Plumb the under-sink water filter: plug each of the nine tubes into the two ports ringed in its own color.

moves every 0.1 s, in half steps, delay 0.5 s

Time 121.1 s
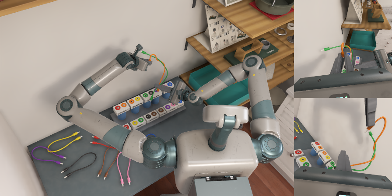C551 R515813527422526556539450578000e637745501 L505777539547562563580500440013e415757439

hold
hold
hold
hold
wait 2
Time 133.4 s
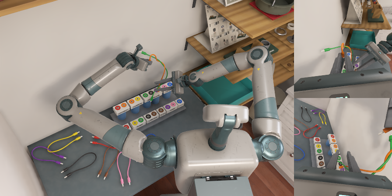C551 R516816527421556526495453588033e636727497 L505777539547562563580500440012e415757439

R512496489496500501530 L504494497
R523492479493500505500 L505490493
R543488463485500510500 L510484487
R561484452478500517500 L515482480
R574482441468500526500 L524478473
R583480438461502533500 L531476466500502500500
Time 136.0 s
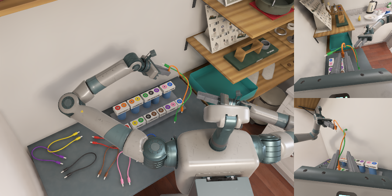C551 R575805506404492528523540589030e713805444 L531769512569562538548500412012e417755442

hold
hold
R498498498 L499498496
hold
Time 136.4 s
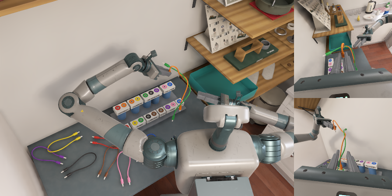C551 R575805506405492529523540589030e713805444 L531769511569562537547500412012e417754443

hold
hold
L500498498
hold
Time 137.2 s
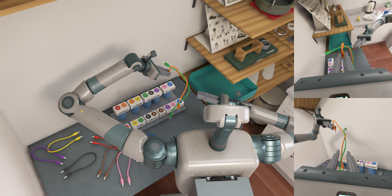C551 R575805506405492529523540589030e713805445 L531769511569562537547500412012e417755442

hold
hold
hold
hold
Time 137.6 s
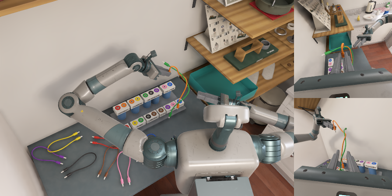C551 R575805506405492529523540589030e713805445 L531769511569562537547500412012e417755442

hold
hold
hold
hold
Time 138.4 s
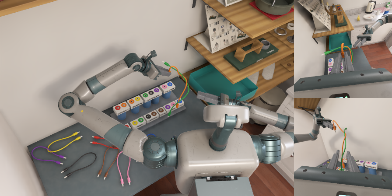C551 R575805506405492529523540589030e713805445 L531769511569562537547500412012e417755442

hold
hold
hold
hold
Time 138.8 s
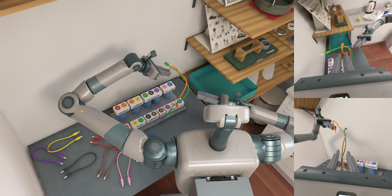C551 R575805506405492529523540589030e713805445 L531769511569562537547500412012e417755442

R492498501498498502500
R485498508496494501500
R472498516494490503500
R463498521492486503500
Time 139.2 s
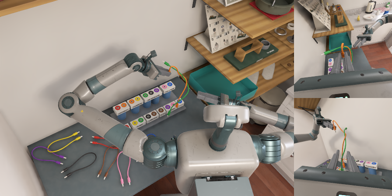C551 R575805506405492529523540589030e713805445 L531769511569562537547500412012e417755442

R453498520490486503500e463482566
R451498520492488503500e462486561
R456496514
R460496509
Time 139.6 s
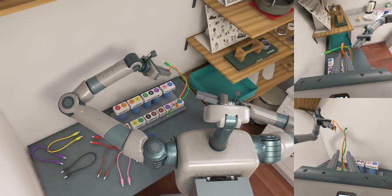C551 R573805507404492527521541589030e711805448 L531769511569562537547500412012e417755442

R471496504
R482496502
R492498501
hold
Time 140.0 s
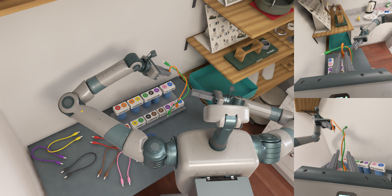C551 R565805511402491519513547587030e705803459 L531769512569562537547500412012e417755442

R500498498
R500498498500500500497
hold
R501498496500500500497
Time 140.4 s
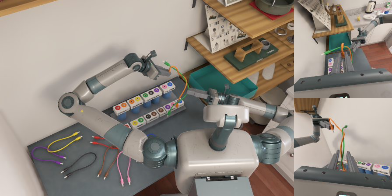C551 R560805512402491519512547587030e701804462 L531769511569562537547500412012e417755442

hold
R503498496500500500497
R502498498
R500498498500500500497
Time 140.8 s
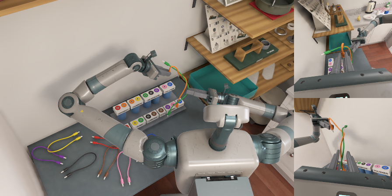C551 R559805513402491519512547587027e701804462 L531769511569562537547500412012e417755442

R500498498
R500498498500500500497
hold
R500498498502500500497
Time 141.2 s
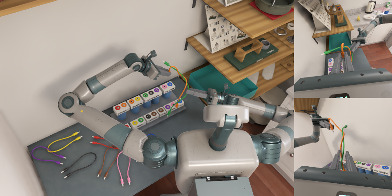C551 R559805512402491519513547587021e701804462 L531769511569562537547500412012e417755442

hold
R501498496500500500497
hold
R502498498500500500497
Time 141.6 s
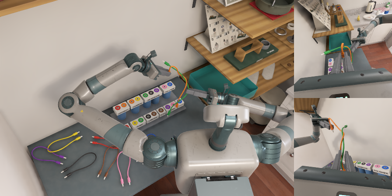C551 R559805512402491519513547587015e701804462 L531769511569562537547500412012e417755442

hold
hold
hold
R501498496
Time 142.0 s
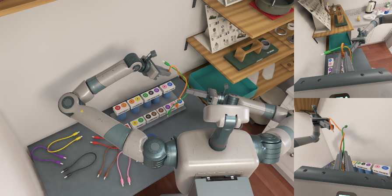C551 R559805512402491519513547587008e701804462 L531769511569562537547500412012e417755442

R501498496500500500508
hold
hold
R500498498
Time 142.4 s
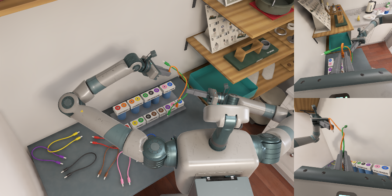C551 R559805513402491519513547587005e701804462 L531769511569562537547500412012e417755442

R502498498 L498498498
R506498497501500496500 L494498497
R515500494503502492500 L486498496
R525502491504504484500 L476498497
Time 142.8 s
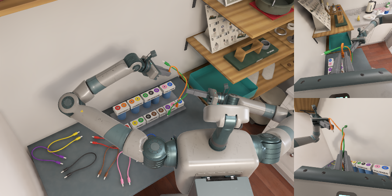C551 R559805512402491519513547587005e701804462 L531769511569562537547500412012e417755442

R532504490505506476500 L466498495
R536504489504508470500 L458496496500498498500
R538506489505510464500 L452498496
R536508489503510462500 L450498497
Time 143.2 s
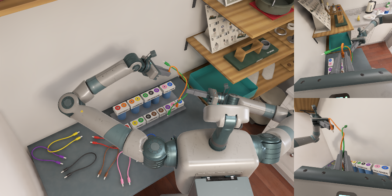C551 R560805512402492519513547588005e703802462 L530769511569562537547500412012e416755442

R536508489501512462500 L450498495500498500500
R534510490499512462500 L452498498
R532510490499512462500 L452498498500496502500
R532510490497514459500e485372520 L452498498e484496466
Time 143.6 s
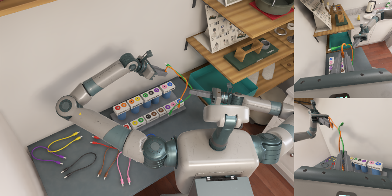C551 R566806511403506523523541588005e709787462 L524769511569562538548500412013e413756436

R530510490495514461500e477378521 L450498495e487498464
R530510488493516461500 L450498495500498500500
R530510490491516460500 L450498495
R530510490489518462500 L452498498500498500500
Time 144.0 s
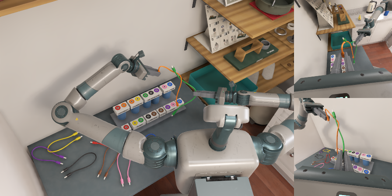C551 R572807509409528531539533586005e712765464 L514769511569562538549500413013e410757430

R530510490489518462500e451404522 L452498498500496500500
R530510490487518464500e447422521 L452498498
R530510488487518464500e449434521 L452498496
R530510488484518466500e449444521 L452498496502498500500
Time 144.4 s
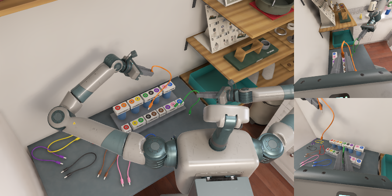C551 R577810508421549537554525581005e707744467 L505769511568562539550500414013e408757423

R530510486484520468500e448456523 L452498496500496500500
R530512486482520467500e446458525 L452498496
R532512486482520469500 L452498498500498500500
R534512486482520471500 L452498498500498500500
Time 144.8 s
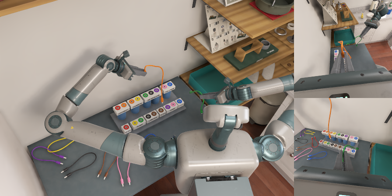C551 R583812506440568541567517572005e699729470 L496769511567562540552500414012e406758417

R534512486481520473500e455472518 L454498498
R532510486483518478500e467494518 L454498496500496500500
R528510486486514482500 L454498496
R522506489491508489500 L454498496
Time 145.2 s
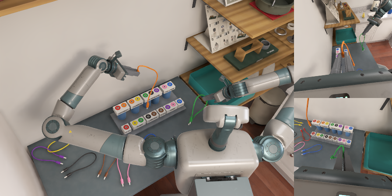C551 R588814504460583539578508562005e690720474 L487769510567562542553500415012e405758412

R515504494495506493500 L454496496
L452498496500498502500
R504500497 L454498498
L454498496500498500500
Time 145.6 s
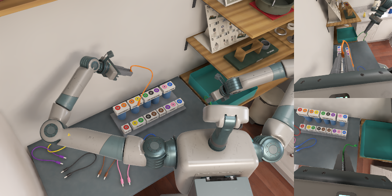C551 R593816502479592533586502551005e684717477 L478769510566562543555500416012e404758407

L458496496
L462496495502498500500
L470498496
L480498497
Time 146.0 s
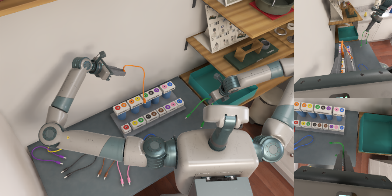C551 R596817501484594530588499548005e683716477 L469769510565562543555500417012e403758404

L490498499
hold
hold
hold
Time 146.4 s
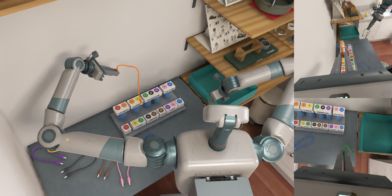C551 R596817501484594530588499548005e683716477 L461769510565562544556500417012e403758402

hold
hold
L504496499
R504498499
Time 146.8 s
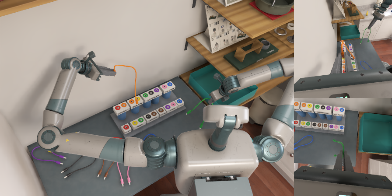C551 R596817501484594530588499548005e683716477 L458769510565562544556500417012e403758401

hold
hold
hold
hold
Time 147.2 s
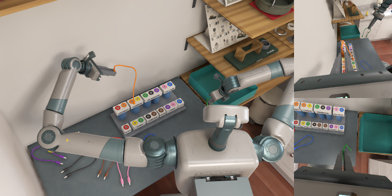C551 R596817501484594530588499548005e683716477 L458769510565562544556500417012e403758401

hold
hold
hold
R503500496
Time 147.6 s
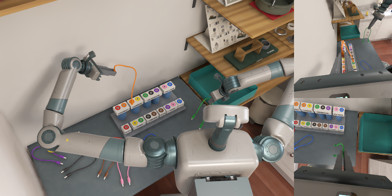C551 R596817501484594530588500548005e683716477 L459769510565562544556500417012e403758402

hold
hold
R502498498
hold
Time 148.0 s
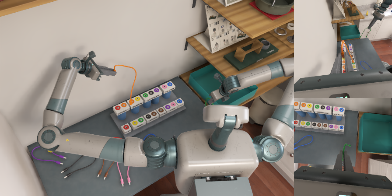C551 R596817501484594530588499548005e683716477 L459769510565562544556500417012e403758402

hold
hold
hold
hold
